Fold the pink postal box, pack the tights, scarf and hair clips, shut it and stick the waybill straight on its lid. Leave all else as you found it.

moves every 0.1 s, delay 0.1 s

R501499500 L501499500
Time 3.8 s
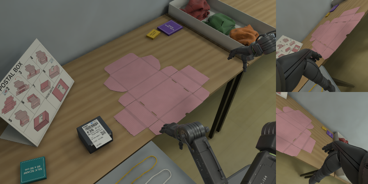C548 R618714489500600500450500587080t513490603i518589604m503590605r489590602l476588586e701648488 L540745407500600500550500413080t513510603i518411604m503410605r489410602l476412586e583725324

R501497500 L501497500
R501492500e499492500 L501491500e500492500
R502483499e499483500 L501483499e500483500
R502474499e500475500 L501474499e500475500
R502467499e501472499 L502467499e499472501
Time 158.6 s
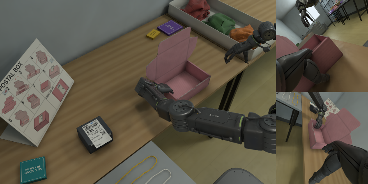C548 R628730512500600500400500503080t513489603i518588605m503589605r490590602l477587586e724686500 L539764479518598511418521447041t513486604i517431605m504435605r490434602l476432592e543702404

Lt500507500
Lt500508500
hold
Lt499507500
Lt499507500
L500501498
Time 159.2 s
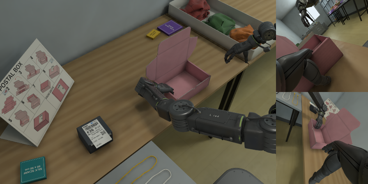C548 R628730512500600500400500503080t513489603i518588605m503589605r490590602l477587586e724686500 L539764479518598511418520447048t513491604i517430606m504430605r490430602l477428592e543702404

L500498498t499507500
L501486499500500501500e493490495
L502471500499500502500e488481490
L503457500499500503500t500499500e484473486
L504449499498500504500t501495500e484468486
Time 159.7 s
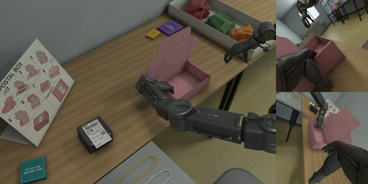C548 R627731512500600500400500503080t513489603i518588605m503589605r490590602l477587586e724686500 L539757479515598510417518447054t512497604i517430606m504430605r490430602l477428592e540697401

L504442496497498505500
L503440492495495506500
L499452484495489506500
L495467476495483504500t500499500
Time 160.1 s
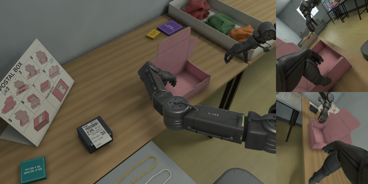C548 R628731512500600500400500503080t513489603i518588605m503589605r490590602l477587586e724685500 L539740477508599506419510442049t513492604i517430606m504430605r490430602l477428592e534685393

L491480469496479503500
L489486467497477502500e487481455
L489488467497476502500
L489490467497476502500
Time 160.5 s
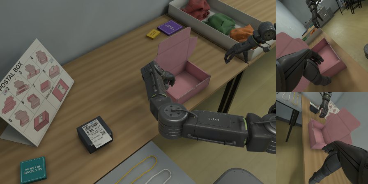C548 R628731512500600500400500503080t513489603i518588605m503589605r490590602l477587586e724686500 L536734468503600503435505424049t513491604i517430606m504430605r490430602l477428592e529679378

L490490467497476502500
L490490469497478502500
L493492477498484501500
hold
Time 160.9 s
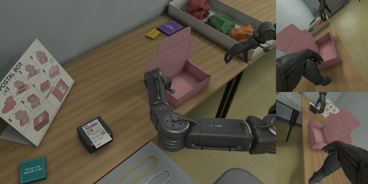C548 R628730512500600500400500503080t513489603i518588605m503589605r490590602l477587586e724686500 L532731458500600501456501410049t513491604i517430606m504430605r490430602l477428592e528674365

hold
hold
L501500499
hold
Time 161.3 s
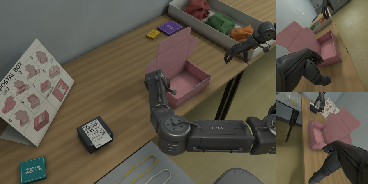C548 R627731512500600500400500503080t513489603i518588605m503589605r490590602l477587586e724686500 L532731457501600500459500409049t513491604i517430606m504430605r490430602l477428592e528674364

Ri500502499m500501500
Rt500495497i500508496m500504498r500502499
Rt498487493i500516491m500511494r500508496l499505497
Rt499483489i500519488m500514491r500515491l498511492
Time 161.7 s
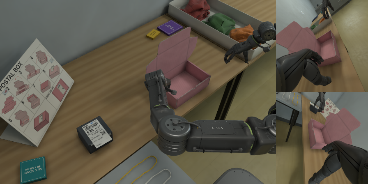C548 R627730512500600500400500503080t512484601i518593603m503594603r490593601l477588586e724686500 L532731457501600500459500409049t513491604i517430606m504430605r490430602l477428592e528674364

Rt500485489i500517487m500514490r500515489l498513489
Rt501492493i500511491m500510493r500510492l499513488
Rt501496495i500506493m500507494r500507494
Ri500502497r500505496
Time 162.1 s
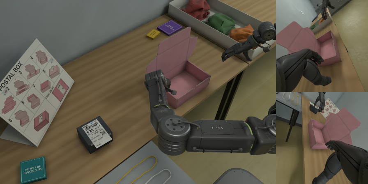C548 R627730512500600500400500503080t512470590i518610591m503609593r490608590l475602574e724686500 L532731457501600500459500409049t513491604i517430606m504430605r490430602l477428592e528674364

Rt500499499l499503496
R500502511500504500500r500501499l499503497 L501500488
R498507532500512501500 L502501469
R496511551500519501500e487504506 L503502450e505499453
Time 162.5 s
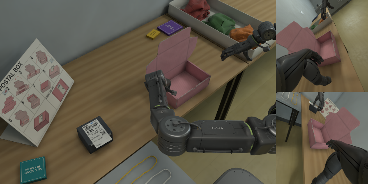C548 R627731515500600500400500507080t512469589i518610590m503610591r489611588l474605570e723686500 L532731454500600500459500409049t513491604i517430606m504430605r490430602l477428592e528674361

R495513563501522501500 L504503439
R494514567501524501500 L505503434
R494515569502524501500 L505504434
R494515570502525501500 L506504434
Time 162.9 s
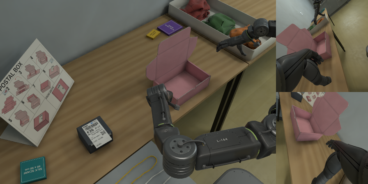C548 R625736536499600500405499532080t512469589i518610590m503610591r489611588l474605569e717689503 L533732434500600501459501409049t513491604i517430606m504430605r490430602l477428592e532674341

R495515570502525501500 L506503434
R495515570502525501500 L505502444
R495515570502525501500 L503501464
R495515570502525501500
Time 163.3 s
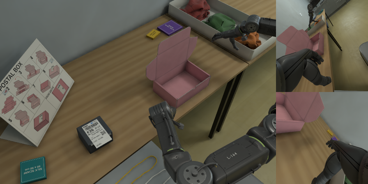C548 R623741559498600500417498556080t512469589i518610590m503610591r489611588l474605569e706693506 L535733416500600501459501409049t513491604i517430606m504430605r490430602l477428592e540676325

R494515571502526501500
R495513558502521500500
R497507536502514500500 L501500499
R500503516
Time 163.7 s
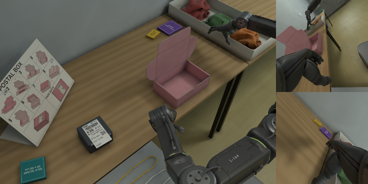C548 R621746578498600501433498574080t512469589i518610590m503610591r489611588l474605569e691695508 L535733415500600500459500409049t513491604i517430606m504430605r490430602l477428592e541676324

R501499505
hold
hold
hold
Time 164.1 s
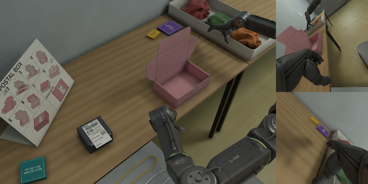C548 R621745580498600502435497576080t512469589i518610590m503610591r489611588l474605569e690695508 L535733414500600500459500409049t513491604i517430606m504430605r490430602l477428592e541676324

B504500500
B511501500
B520503500
B528504500
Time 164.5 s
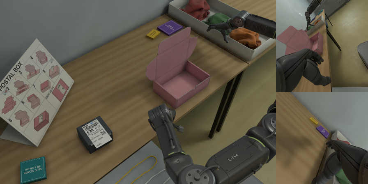C548 R619745582498600502435497576080t512469589i518610590m503610591r489611588l474605569e686696511 L532733417500600500459500409049t513491604i517430606m504430605r490430602l477428592e538676327

B535504500
B541504500
L501499499 B547505500
B551506500
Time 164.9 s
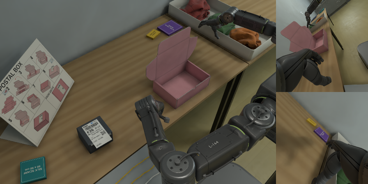C548 R606745594498600502435497576080t512469589i518610590m503610591r489611588l474605569e674696523 L519733429500600500459500409049t513491604i517430606m504430605r490430602l477428592e525676339

B555506500
B557507500
B559507499
B558507499
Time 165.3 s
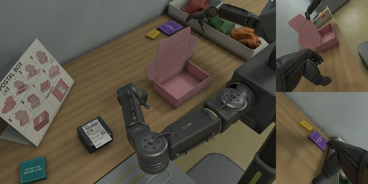C548 R588746611498600502435497576080t512469589i518610590m503610591r489611588l474605569e656695539 L501733446500600500459500409049t513491604i517430606m504430605r490430602l477428592e507676355

B557506500
B555506500
B551506500
B546506500
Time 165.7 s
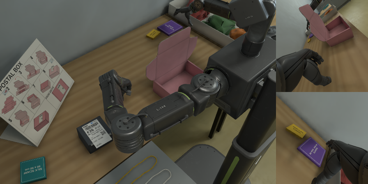C548 R571746628498600502435497576080t512469589i518610590m503610591r489611588l474605569e640695556 L484733462501600500459500409049t513491604i517430606m504430605r490430602l477428592e490676371

B541505500
B535504500
B527503500
B519502500
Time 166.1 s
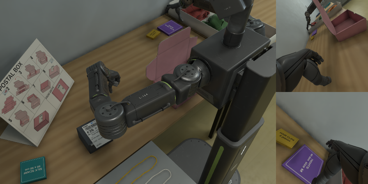C548 R559746638498600502435497576080t512469589i518610590m503610591r489611588l474605569e629695566 L473733473501600500459500409049t513491604i517430606m504430605r490430602l477428592e479676381

B511501500
hold
hold
hold
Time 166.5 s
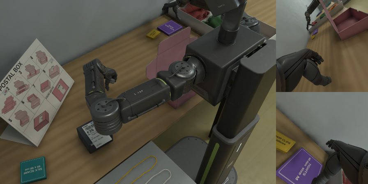C548 R558745640498600502435497576080t512469589i518610590m503610591r489611588l474605569e627695568 L471733474500600500459500409049t513491604i517430606m504430605r490430602l477428592e477676383

hold
hold
R500520496
R501538491
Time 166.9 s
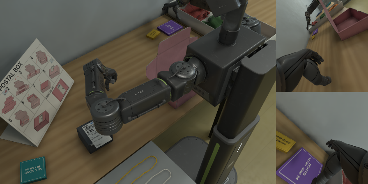C548 R558747640498600502435497576080t512469589i518610590m503610591r489611588l474605569e626696568 L471733474501600500459500409049t513491604i517430606m504430605r490430602l477428592e477676384

R501550490
R501550492
R501541495
R501531497
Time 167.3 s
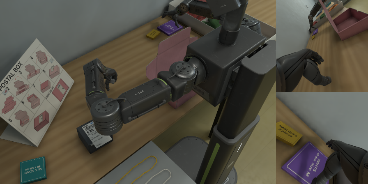C548 R558762637498600502435497576080t512469589i518610590m503610591r489611588l474605569e624703566 L471733474500600500459500409049t513491604i517430606m504430605r490430602l477428592e477676384

R501518498
hold
R501502499
hold
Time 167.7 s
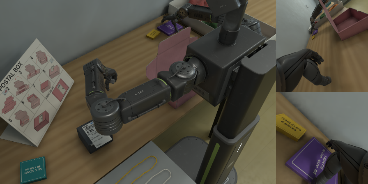C548 R558767637498600502435497576080t512469589i518610590m503610591r489611588l474605569e623705565 L471733474500600500459500409049t513491604i517430606m504430605r490430602l477428592e477676384

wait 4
R502498499
hold
hold
hold
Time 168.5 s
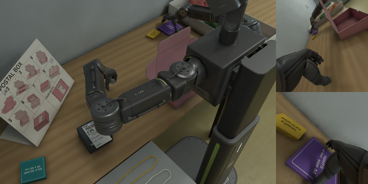C548 R558767637498600502435497576080t512469589i518610590m503610591r489611588l474605569e623705565 L471733474500600500459500409049t513491604i517430606m504430605r490430602l477428592e477676384

Rt500502502i500497502m500497502r500497502l501498503
Rt500508507i500492507m500492507r500492507l502494507
Rt500511509i500489509m500489509r500489509l502491510
Rt500510507i500489508m500489508r500489508l502490510
Rt500505504i500487509m500488508r500487508l501489509
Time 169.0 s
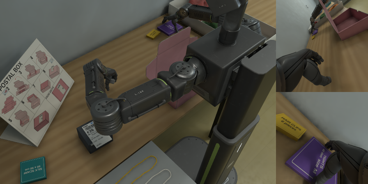C548 R558767637498600502435497576080t512477596i517602597m503602598r490602595l476598578e623705565 L471733474500600500459500409049t513491604i517430606m504430605r490430602l477428592e477676384

Rt500498498i500497501m500500499r500499500l500496503
Rt500501499i500497501m500501498r500499500
Rt500508503i500496501m500501498r500499500
Rt500511505m500497500
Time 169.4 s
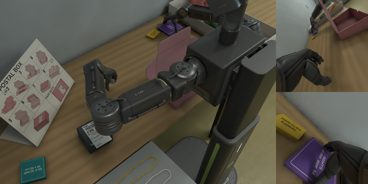C548 R558767637498600502435497576080t513475595i517598599m503599599r489598597l476592582e623705565 L471733474500600500459500409049t513491604i517430606m504430605r490430602l477428592e477676384

Rt499511505i500493503m500494502l500499501
Rt499512505i500489505m500492504r500497501l500495504
Rr500496502
Rt498511504
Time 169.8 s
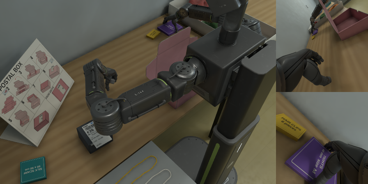C548 R558766637498600502435497576080t513480598i517598599m503598601r489598598l476590584e623705565 L471733474500600500459500409049t513491604i517430606m504430605r490430602l477428592e477676384

Ri500490504m501494502
hold
R501500499r501495502
R501498499
R501494499
R501488499
